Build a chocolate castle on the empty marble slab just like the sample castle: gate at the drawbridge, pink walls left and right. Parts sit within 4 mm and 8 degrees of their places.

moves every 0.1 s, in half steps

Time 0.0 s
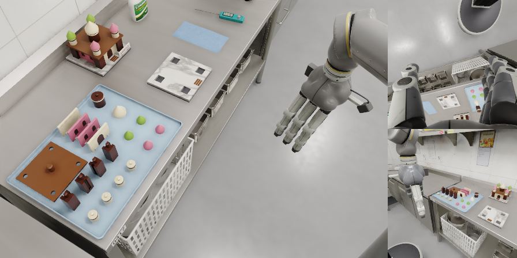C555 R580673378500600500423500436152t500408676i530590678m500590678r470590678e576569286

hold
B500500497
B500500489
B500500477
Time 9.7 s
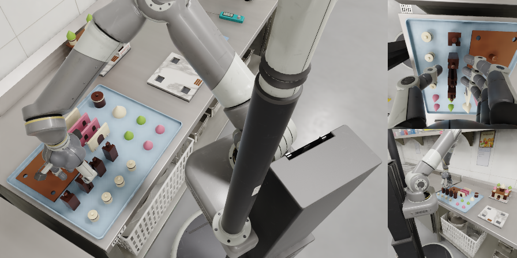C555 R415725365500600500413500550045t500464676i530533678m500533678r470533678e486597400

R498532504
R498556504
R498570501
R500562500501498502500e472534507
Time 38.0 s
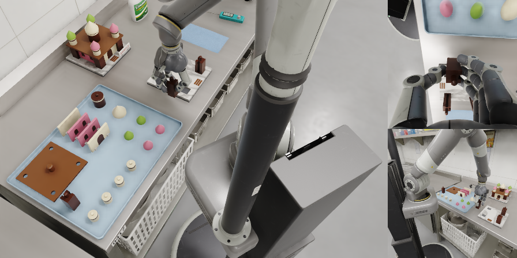C555 R486729460499600499412500548027t500475676i530519677m500525679r470519677e549592425

R556518568502500499500t500503499e533526522
R540520547i500501500r500501500
R523518525
R509510511m500493498
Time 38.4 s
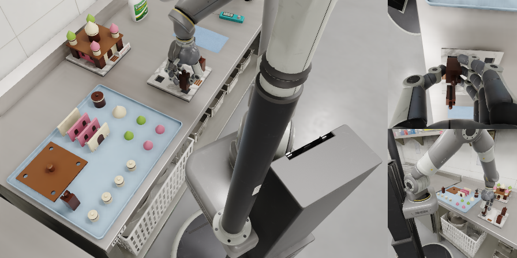C555 R495733470500600499412500548027t500475676i530520677m500525679r470520677e554597429

Rt500504499
Ri500499500r500499500
hold
R500500500
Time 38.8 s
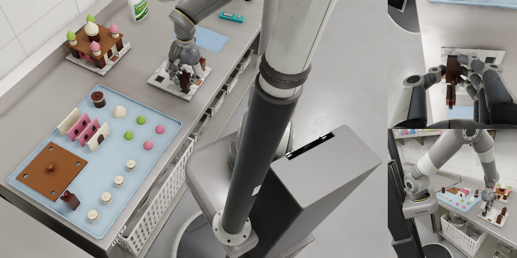C555 R495734471500600500412500548027t500475676i530520677m500525679r470520677e554597429

R500510497
R500522497500502500500
R499526498
R499522498i500501500m500494498r500501500
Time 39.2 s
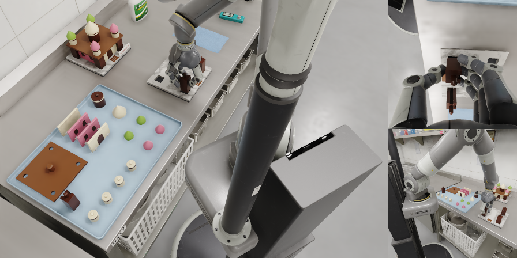C555 R495737471500600500413500549027t500475676i530519677m500525679r470519677e553599431

R500518500
R500516500t500503499
R500510500t500504499m500493498
hold
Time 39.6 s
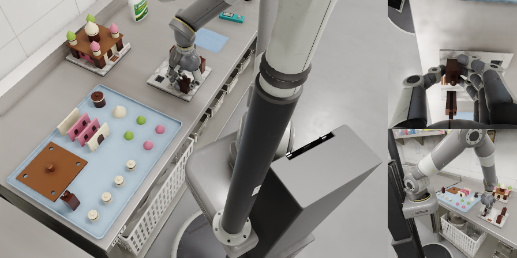C555 R495741471500600500413500549027t500475676i530520677m500525678r470520677e552600433

Rt500505499i500499500r500499500
hold
Rt500504499m500495499
Rt500501500i500501500m500498500r500501500
Rt500499500m500501500
Rt500498500i500503500m500502500r500503500
Rt500496500i500504500m500503500r500504500
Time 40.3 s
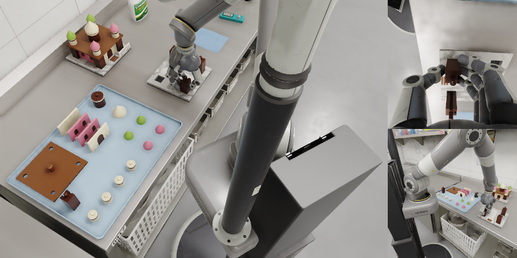C555 R495741471500600500413500549029t500473676i530521677m500526679r470521677e552600432

Rt500495500i500505500m500504500r500505500
Ri500507500r500507500
hold
Ri500504501r500504501
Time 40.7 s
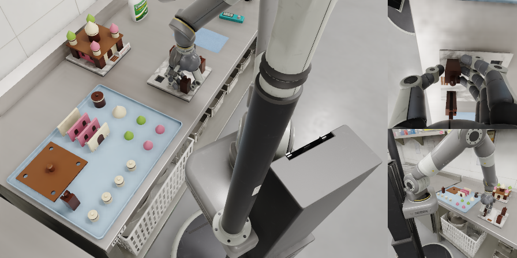C555 R495741471500600500413500549038t500469676i530528677m500530679r470528677e552600433

hold
R500498500t500497499i500504500m500503499r500504500
R500484500t500496500i500504500m500504500r500504500
R499468498t500496500m500503500
R492454486500496500500
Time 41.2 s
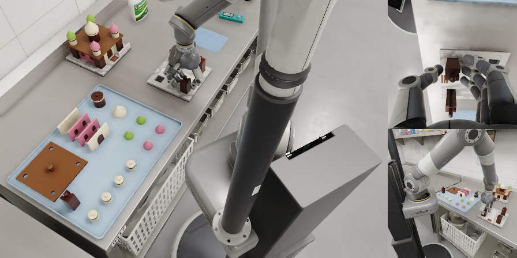C555 R495737471500600500413500549044t500465676i530533678m500533678r470533678e552598431

R480444472500490500500
R464444452499480498500
R450452430499474498500e488468469
R441462419500470500500
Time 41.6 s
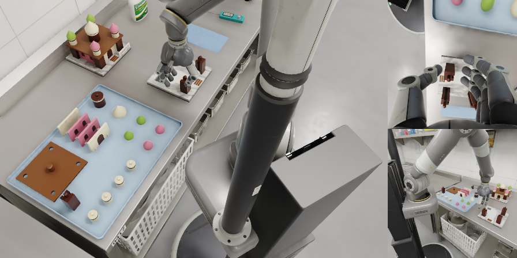C555 R488726460500600500407500537045t500464676i530533678m500533678r470533678e551591423

R437470414500468500500
R436478413497468500500
R435484411497468500500
R436486413498468501500e467494493
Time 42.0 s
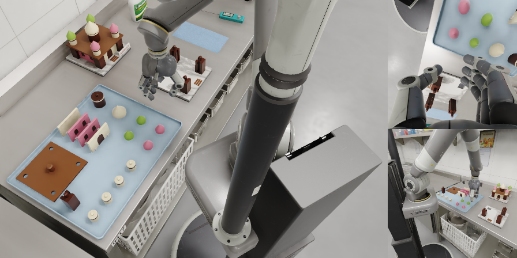C555 R473720441500600500401500513045t500464676i530533678m500533678r470533678e544586418

R438488412500466500500e466498496
R438492412500466500500
R435494411498468501500
R433494413498468501500
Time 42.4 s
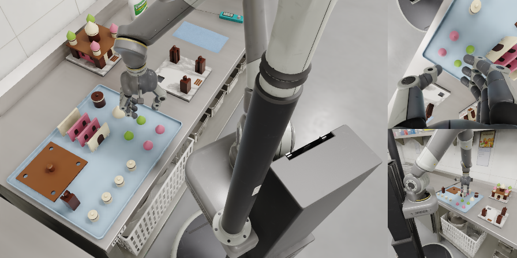C555 R459718422500600501401500487045t500464676i530533678m500533678r470533678e534586417

R436496413498468501500
R438498412500466500500
R436500410500466500500e437518501
R435502411498468501500
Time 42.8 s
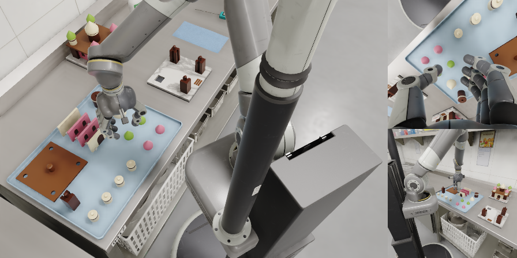C555 R445718402501600501407501462045t500464676i530533678m500533678r470533678e521588416

R436502413498468501500
R438504412500466500500
R436504410498466501500
R435506411498468501500
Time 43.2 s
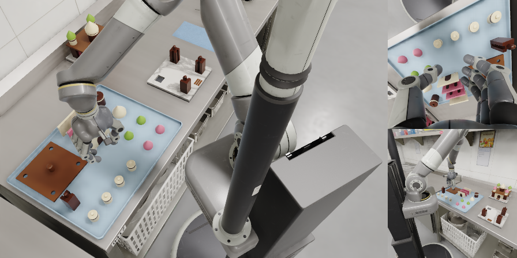C555 R431719383501600500420501440045t500464676i530533678m500533678r470533678e505593414

R436506413498468501500e424536481
R435508411500468500500e424538478
R436512413501468502500
R440516415500468503500
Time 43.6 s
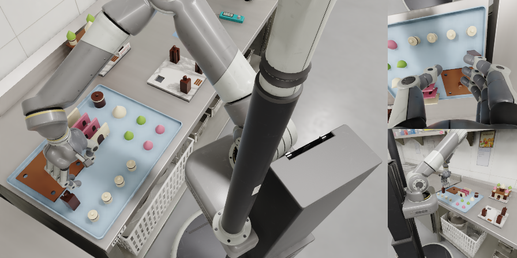C555 R416721363501600501437501422045t500464676i530533678m500533678r470533678e487601408

R446516423498472501500
R461516447498480501500
R476516470500488503500
R493510488500494503500
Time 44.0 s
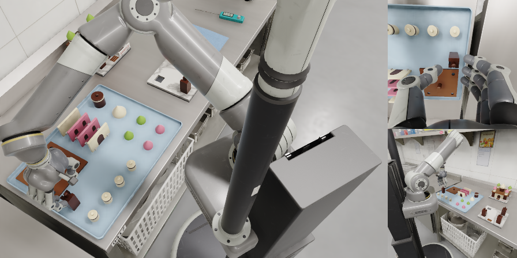C555 R407725351501600500451501413045t500464676i530533678m500533678r470533678e477608401

hold
hold
hold
R498514501
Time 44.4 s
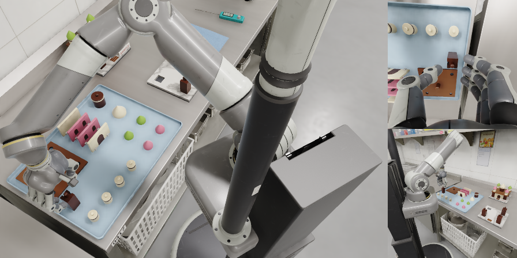C555 R407725350500600500451500413045t500464676i530533678m500533678r470533678e476608401

R498532501
R500556500e479536506
R500572500
R500562500
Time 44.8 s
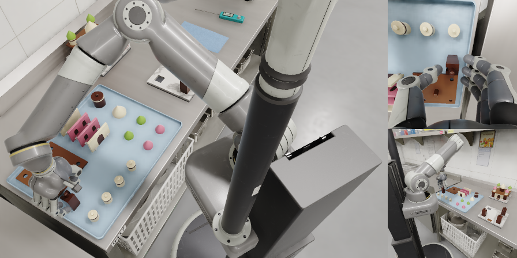C555 R407734350500600500451500413045t500464676i530533678m500533678r470533678e472615402

R500540500
R502518499
hold
hold
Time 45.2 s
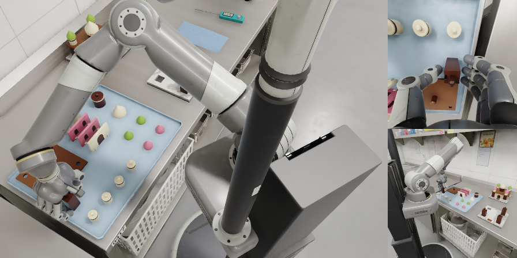C555 R407742350500600500451500413045t500464676i530533678m500533678r470533678e470618402

Rt500505500i500496500m500495500r500496500
Rt500512500i500489500m500488500r500489500
Rt500504499i500498500m500498500r500498500
Rt500503500i500498500m500497500r500498500
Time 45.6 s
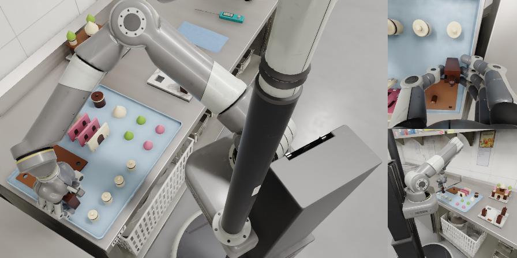C555 R407742350500600500451500413032t500471676i530527678m500527678r470527678e470617402

Rt500501500i500499500m500499500r500499500
Rt500505499i500496499m500496499r500496499
Rt500503500i500497500m500496500r500497500
Ri500499500m500498500r500499500
Rt500504499i500499500m500497499r500499500
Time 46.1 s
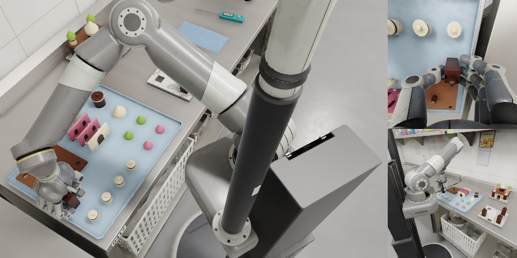C555 R407742350500600500451500413029t500473676i530525678m500525679r470525678e470617402

Rt500508497i500497499m500495498r500497499
hold
Rt500508497i500496499m500493498r500496499
Rt500506498
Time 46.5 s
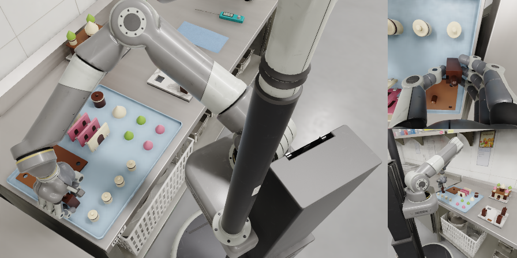C555 R407742350500600500451500413027t500476675i530522677m500526678r470522677e470617402

Rm500492498
hold
R500498500t500507499i500499500m500491498r500499500
R501488502t500509497i500498499m500489497r500498499
R502476506500502500500t500509497
